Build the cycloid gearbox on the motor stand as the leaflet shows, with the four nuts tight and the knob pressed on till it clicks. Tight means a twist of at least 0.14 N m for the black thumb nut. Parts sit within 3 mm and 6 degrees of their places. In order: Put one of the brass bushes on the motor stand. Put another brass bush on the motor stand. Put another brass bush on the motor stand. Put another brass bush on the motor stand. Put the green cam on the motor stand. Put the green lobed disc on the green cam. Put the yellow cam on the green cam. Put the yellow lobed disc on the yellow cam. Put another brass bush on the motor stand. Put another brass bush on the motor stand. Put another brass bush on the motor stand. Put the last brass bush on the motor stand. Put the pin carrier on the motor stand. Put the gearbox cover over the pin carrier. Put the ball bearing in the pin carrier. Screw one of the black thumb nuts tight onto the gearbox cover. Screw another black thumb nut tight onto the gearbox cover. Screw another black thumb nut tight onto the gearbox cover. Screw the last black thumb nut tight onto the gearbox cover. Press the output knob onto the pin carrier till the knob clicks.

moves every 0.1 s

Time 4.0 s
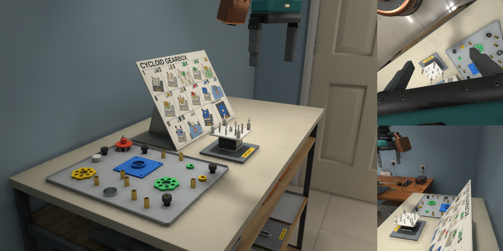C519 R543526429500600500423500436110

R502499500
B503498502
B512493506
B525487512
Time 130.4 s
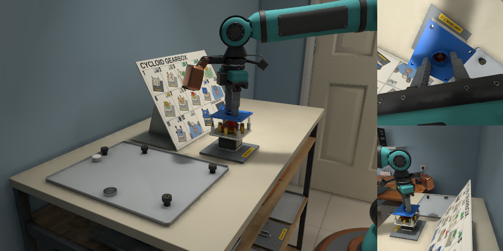C519 R529571481500600500526500403039

R501516500
R501513500
R501511500
R501507500
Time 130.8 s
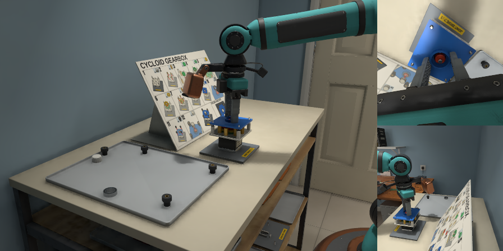C519 R529576481500600500526500403039

hold
hold
hold
R501499500500500500515
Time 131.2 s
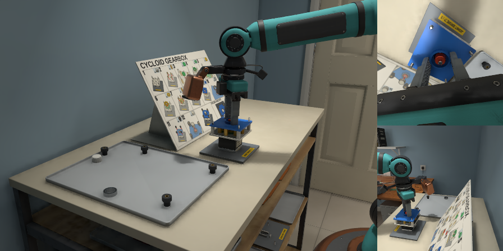C519 R529577481500600500526500403039

R501499500500500500507
hold
hold
R502497500
R502489500
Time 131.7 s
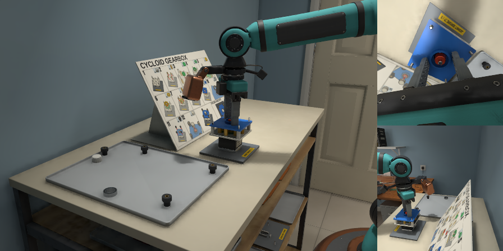C519 R529577481500600500526500403046

R500479498
R489470489500499500500
R475468478500497500500
R462476467500496500500
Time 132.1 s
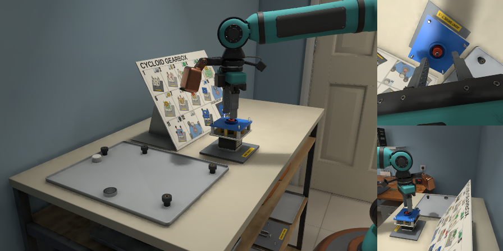C519 R526569479500600500527500404046

R453485459500495500500
R449494455500495500500
R447500453500495500500
R446505453500495500500
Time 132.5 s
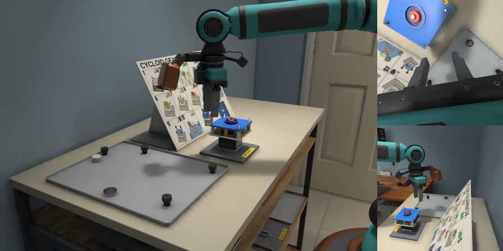C519 R511566466500600501532501405046

R447509453500495500500
R447513454499496500500
R448515454499496501500
R448517454499495501500
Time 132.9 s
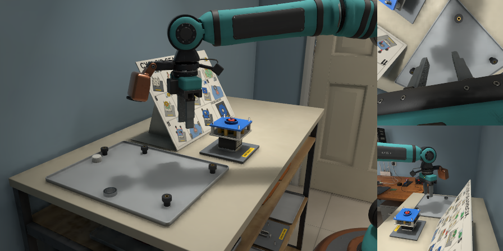C519 R493570452501600501537500407046

R448518454500495501497
R448519454500495500500
R448519454500495500500
R448519454499495500500
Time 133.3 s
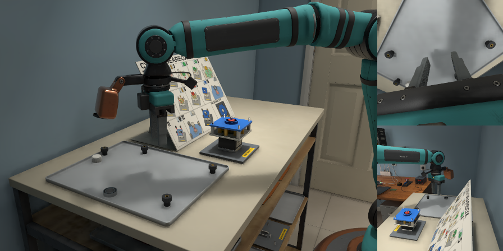C519 R479575439501600501541501409043

R448519455499495501500
R449520455499495501500
R451522457500495501500
R460524464
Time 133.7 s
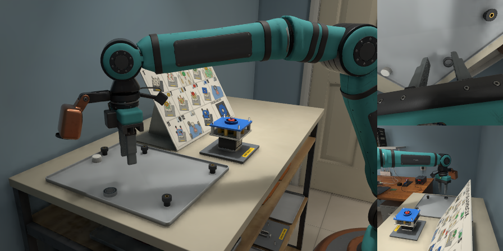C519 R460582424500600501547500412043

R471525473500497500500
R483521484
R492515491
R497508496
